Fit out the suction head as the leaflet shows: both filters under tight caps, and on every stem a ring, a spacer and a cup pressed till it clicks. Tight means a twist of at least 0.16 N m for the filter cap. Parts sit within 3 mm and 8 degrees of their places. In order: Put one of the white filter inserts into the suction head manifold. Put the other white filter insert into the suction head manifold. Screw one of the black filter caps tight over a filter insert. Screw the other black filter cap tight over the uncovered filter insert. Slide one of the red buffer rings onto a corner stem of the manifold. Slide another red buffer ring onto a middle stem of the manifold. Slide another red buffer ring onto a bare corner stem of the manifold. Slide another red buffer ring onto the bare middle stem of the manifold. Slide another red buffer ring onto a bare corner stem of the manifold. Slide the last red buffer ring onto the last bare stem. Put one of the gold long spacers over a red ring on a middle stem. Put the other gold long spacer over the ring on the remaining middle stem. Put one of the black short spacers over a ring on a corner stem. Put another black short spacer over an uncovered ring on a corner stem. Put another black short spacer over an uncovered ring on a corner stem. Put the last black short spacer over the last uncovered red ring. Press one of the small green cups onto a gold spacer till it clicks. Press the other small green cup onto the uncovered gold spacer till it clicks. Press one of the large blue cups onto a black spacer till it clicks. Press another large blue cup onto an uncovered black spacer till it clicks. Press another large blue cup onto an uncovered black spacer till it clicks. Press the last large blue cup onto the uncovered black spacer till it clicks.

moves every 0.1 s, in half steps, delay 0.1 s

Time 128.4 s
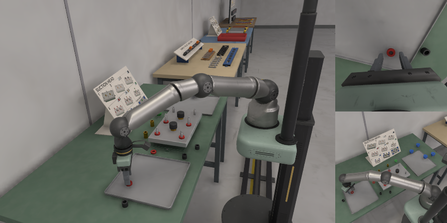C526 R455671448500600500505500400046e531592492

R500520500
R500508500
hold
hold
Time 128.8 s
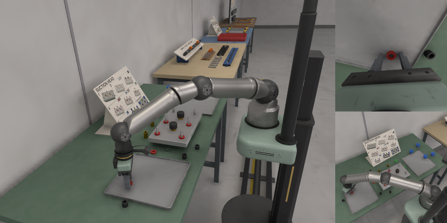C526 R455675448500600500505500400046e531594492

R500500500500500500460
R500500500500500500460
R500500500500500500469
hold
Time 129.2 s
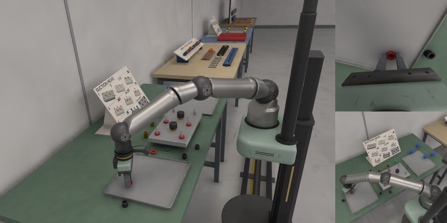C526 R455675448500600500505500400026e531594492

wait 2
R500486500
R502470501
R504444505
R506424515500498500500
